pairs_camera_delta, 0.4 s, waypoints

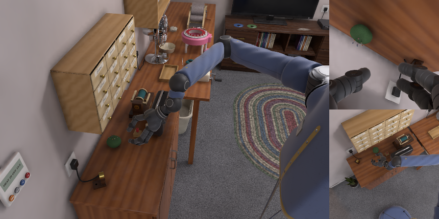R -157 122 1279, -75 56 37, 32 78 -54, 46, tips 0 -35 177, 15 33 178, -15 33 178. Camera 1074, 0 -77 -63

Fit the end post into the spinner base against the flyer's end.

position x=-68 y=+140 z=-49 rotation rx=-18.1 ry=-7.4 rz=+5.5 grip=+1 thumb thumb_x=+0 thumb_y=+0 thumb_z=+0 index index_x=+0 index_y=+0 index_z=+0 middle middle_x=+0 middle_y=+0 middle_z=+0
